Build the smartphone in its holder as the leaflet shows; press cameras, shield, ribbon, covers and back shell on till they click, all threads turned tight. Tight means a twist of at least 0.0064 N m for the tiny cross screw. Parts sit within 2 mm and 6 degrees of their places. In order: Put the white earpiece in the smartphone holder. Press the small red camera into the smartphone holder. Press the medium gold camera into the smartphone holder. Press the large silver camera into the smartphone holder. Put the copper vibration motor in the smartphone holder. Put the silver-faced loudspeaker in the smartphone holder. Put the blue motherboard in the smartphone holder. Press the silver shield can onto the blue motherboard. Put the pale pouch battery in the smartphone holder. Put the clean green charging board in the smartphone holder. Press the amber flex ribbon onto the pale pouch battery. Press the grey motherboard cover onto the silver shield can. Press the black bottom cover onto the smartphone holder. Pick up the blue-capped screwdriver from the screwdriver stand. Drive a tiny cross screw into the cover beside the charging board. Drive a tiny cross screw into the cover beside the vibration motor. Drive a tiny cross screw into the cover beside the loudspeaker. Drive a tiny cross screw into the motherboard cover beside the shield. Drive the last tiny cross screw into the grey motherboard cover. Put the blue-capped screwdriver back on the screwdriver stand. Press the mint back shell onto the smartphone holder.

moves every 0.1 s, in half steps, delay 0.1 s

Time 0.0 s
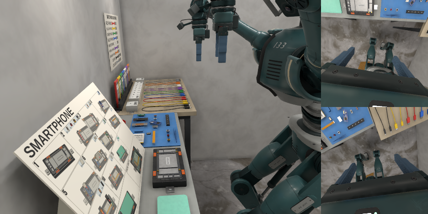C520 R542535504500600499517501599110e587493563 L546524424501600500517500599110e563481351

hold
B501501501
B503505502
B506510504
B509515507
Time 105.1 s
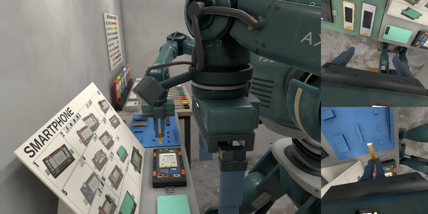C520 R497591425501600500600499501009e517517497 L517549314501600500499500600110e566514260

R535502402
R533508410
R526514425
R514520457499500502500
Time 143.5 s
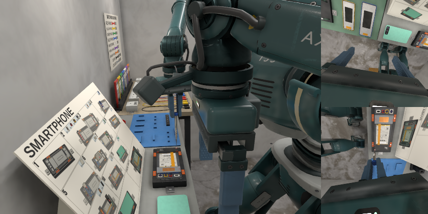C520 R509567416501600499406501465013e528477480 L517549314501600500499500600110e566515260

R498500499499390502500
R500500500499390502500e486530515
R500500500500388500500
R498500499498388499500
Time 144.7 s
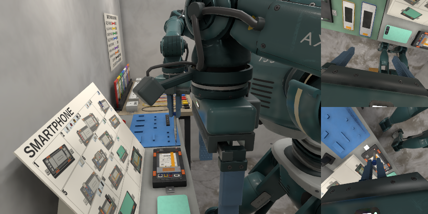C520 R509567416501600499593499464013e519496489 L517549314501600500499500600110e566515260

R500500500500500500500
hold
R500500500500492500500
R500500500500452500500
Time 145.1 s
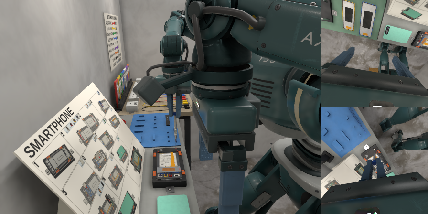C520 R509567416501600499594499466013e519496489 L517549314501600500499500600110e566515260

R500500500500410500500
R498500499500392500500e492518502
R498500499500388500500
R500500500500390500500
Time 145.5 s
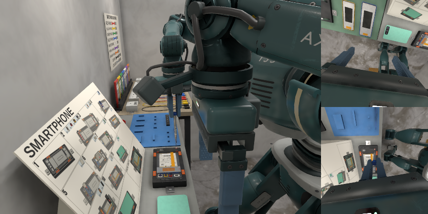C520 R509567415501600500595499532013e518499490 L517549314501600500499500600110e566515260

R500502500500388500500e492520505
R500500500498388499500
R500500500498388499500e495518504
R498500499500388500500
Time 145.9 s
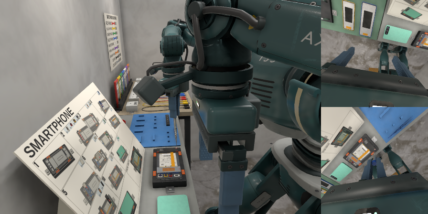C520 R509567415502600499537500593013e516504490 L517549314501600500499500600110e566515260

R498500499500386500500
R500504500500388500500e495518501
R500506500500388500500
R500506500499388502500
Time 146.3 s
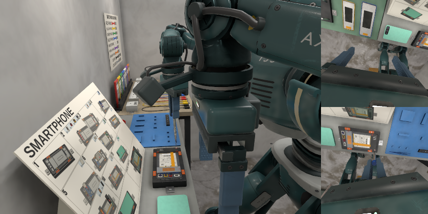C520 R508567415502600500464501593013e515508491 L517549314501600500499500600110e566515260

R498506499499396502500e496516502
R502506501500434500500
R504504500
hold
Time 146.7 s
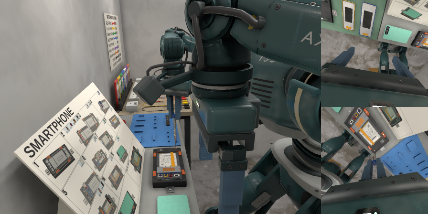C520 R509569415501600499411501546013e514512491 L517549314501600500499500600110e566515260

R503502499500500500500
hold
R500504500
hold
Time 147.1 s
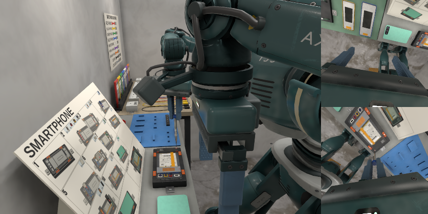C520 R509569415501600500411501546013e514512491 L517549314501600500499500600110e566515260

hold
R497498501
R495494501
R497496501
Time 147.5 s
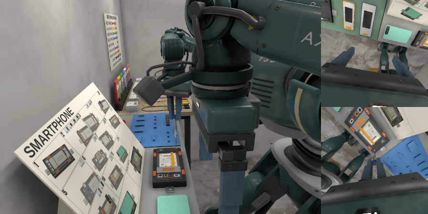C520 R509569415501600500411501546013e514512491 L517549314501600500499500600110e566515260

R503502499
hold
hold
R500502500
R500504500
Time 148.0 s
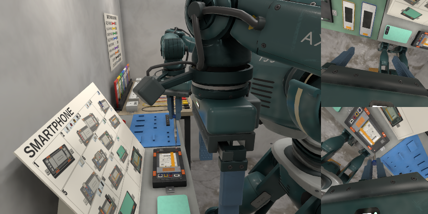C520 R509569415501600500411501546013e514512491 L517549314501600500499500600110e566515260

hold
hold
R502504501
R502508501500508500500
R503508502500548500500
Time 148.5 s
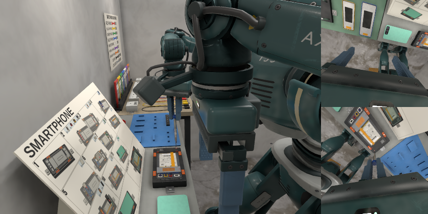C520 R509569415501600499412501547013e514512491 L517549314501600500499500600110e566515260

R504508505501592498500e505488503
R502508504499612497500e506484501
R502508501499616497500e504486500
R502508501501618498500e503488499
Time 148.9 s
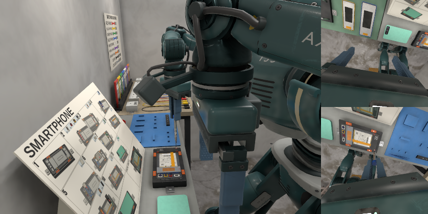C520 R509569416501600499462501592013e515510491 L517549314501600500499500600110e566515260

R502508501501618498500e503488499
R502508501501618498500e502488497
R502508501501618498500e504484498
R502508501501620498500e504484498
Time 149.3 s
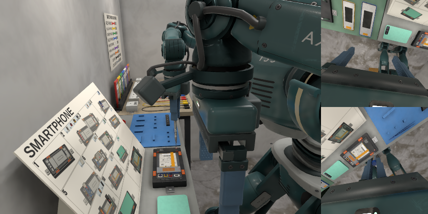C520 R509569416501600500537500593013e516506491 L517549314501600500499500600110e566515260

R502508501501618498500e504484498
R502508501500618500500e505484496
R502508501500618500500e507482497
R502508501501618498500e505482496
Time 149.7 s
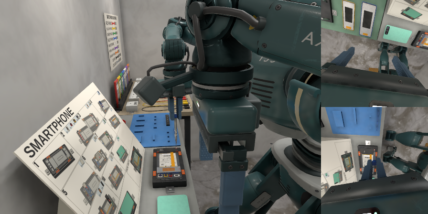C520 R509569416501600499598500517013e517502490 L517549314501600500499500600110e566515260

R502508501501618498500e504482493
R502508501501618498500e506480494
R502508501501616498500e506480494
R502508501501618498500e506480494
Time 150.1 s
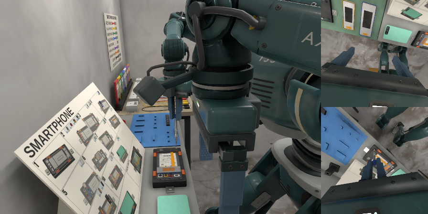C520 R509569416501600499575499434013e518497489 L517549314501600500499500600110e566515260

R502508501501618498500e506478490
R503508502501618498500e508476491
R503508502501616498500e509476489
R502508501501618498500e508474486
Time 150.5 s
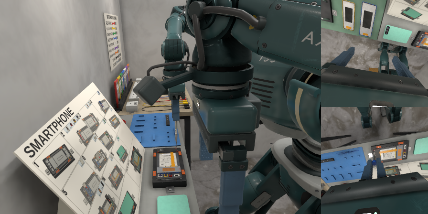C520 R509569416501600499496499400013e520492488 L517549314501600500499500600110e566515260

R502508501501618498500e509474485
R502508501501618498500e510472483
R502508501501618498500e511472481
R502508501501618498500e512470479
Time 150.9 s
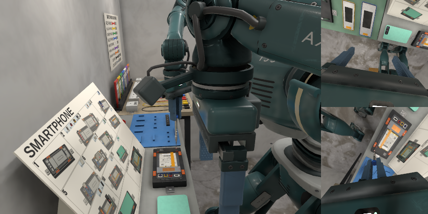C520 R509569416501600499427500432013e523486485 L517549314501600500499500600110e566515260

R502508501501610498500
R502502501501568498500
R501498503501524498500
R499490502
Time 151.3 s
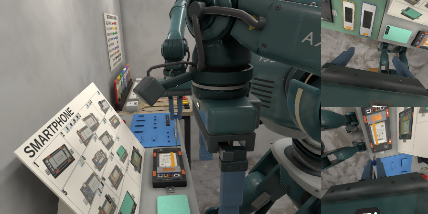C520 R509569416501600499400501499013e526480481 L517549314501600500499500600110e566515260

R500484500
R501488498
R500496500
hold
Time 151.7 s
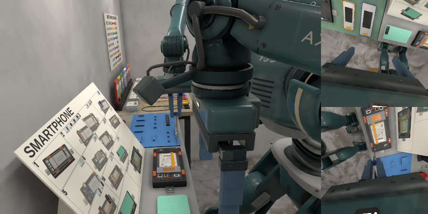C520 R509567416501600499400501500013e527479482 L517549314501600500499500600110e566515260

hold
R500500500500454500500
R498500499500408500500
R498500499500394500500
R498500499500392500500
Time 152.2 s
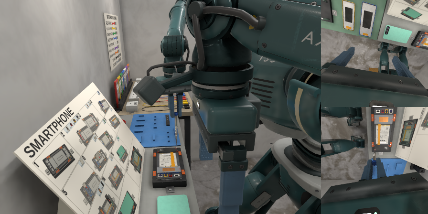C520 R509567416501600499403501475013e525482484 L517549314501600500499500600110e566515260

R500500500500390500500e487526513
R500502500498390499500
R500500500497392501500
R498500499497392501500e490524508
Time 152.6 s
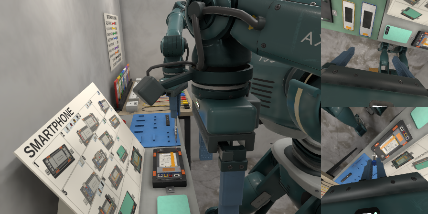C520 R509567416502600500462500407013e522489487 L517549314501600500499500600110e566515260

R498500499500390500500
R500500500500392500500
R500500500499394502500
R499500502499392502500e493520503
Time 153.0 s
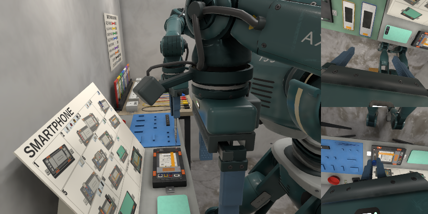C520 R509567415502600500534499406013e519495489 L517549314501600500499500600110e566515260

R498500499500390500500
R498500499498390499500
R500502500498392499500e493520503
R500502500500392500500
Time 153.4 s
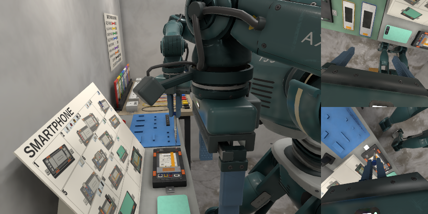C520 R509567415501600499596499471013e518500490 L517549314501600500499500600110e566515260

R500500500500392500500
R498500499500390500500e493518503
R498500499500390500500
R500500500500392500500
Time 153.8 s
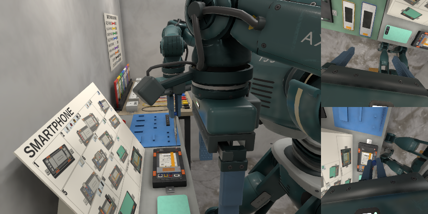C520 R509567415501600500585499552013e516504490 L517549314501600500499500600110e566515260

R500500500500390500500e495516504
R500500500498390499500
R500500500500392500500
R498500499500392500500e496514500
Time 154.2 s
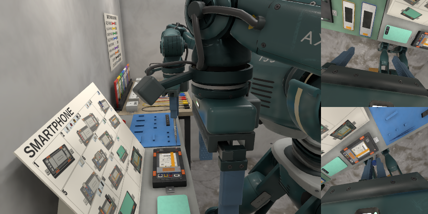C520 R509567415501600499518500598013e515508491 L517549314501600500499500600110e566515260

R498504499500390500500
R500506500500392500500
R500508500500392500500e496514500
R500508500500398500500e497510501
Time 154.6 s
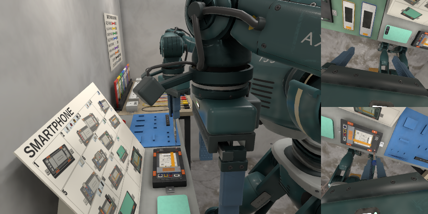C520 R508568415501600500440501580013e514513491 L517549314501600500499500600110e566515260

R503506499500436500500
R503504499500480500500
R503502499
R503502499
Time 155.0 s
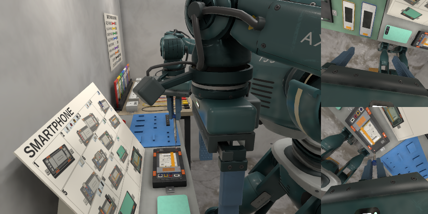C520 R509569415501600500409501543013e513514491 L517549314501600500499500600110e566515260

R502504501
hold
R500502500
R500502500500498500500
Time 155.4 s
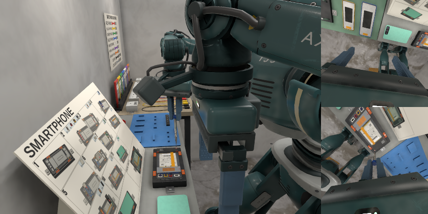C520 R509570415501600500410501543013e513515491 L517549314501600500499500600110e566515260

hold
hold
R502506501
R502508501500510500500
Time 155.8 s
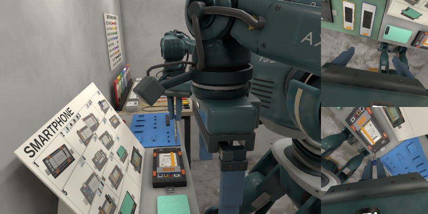C520 R509570415501600500409501542013e513515491 L517549314501600500499500600110e566515260

R501510503500550500500
R501510505501594498500
R502510504501614498500e503488502
R502510504501618498500e504484500
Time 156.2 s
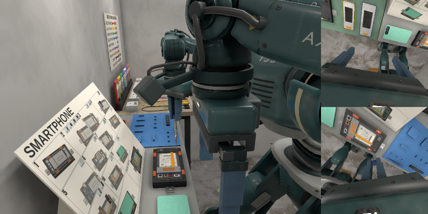C520 R509570416501600499439501579013e514514491 L517549314501600500499500600110e566515260

R502510501501616498500e503486499
R502510501501618498500
R502510501501620498500
R502510501500618500500
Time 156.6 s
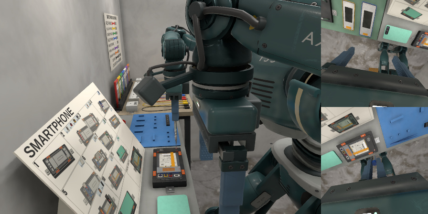C520 R509570416501600500523500597013e515510491 L517549314501600500499500600110e566515260

R502510501500618500500e504484500
R502510501499618497500e505482499
R502510501501618498500e503486499
R502508501501618498500e502488497
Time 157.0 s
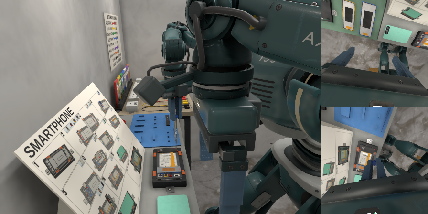C520 R509570416501600499585500553013e516507491 L517549314501600500499500600110e566515260

R501508503501618498500e504486498
R501508503501618498500e505482496
R502508501501618498500e504482493
R502508501501618498500e504482493
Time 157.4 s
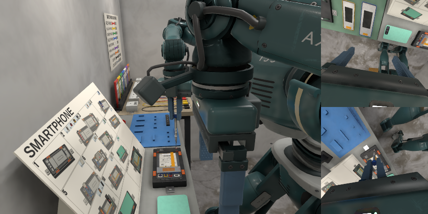C520 R509570416501600499594499467013e517503491 L517549314501600500499500600110e566515260

R502508501501618498500e504482493
R502508501501618498500e504482493
R502508501501618498500e505480491
R502508501501616498500e505480491
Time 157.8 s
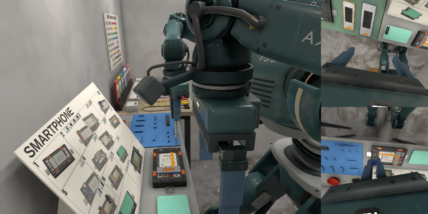C520 R509570416501600499523499403013e518498489 L517549314501600500499500600110e566514260

R502508501501618498500e506478490
R502508501501618498500e507478488
R502508501501618498500e507478488
R502508501501620498500e507476488
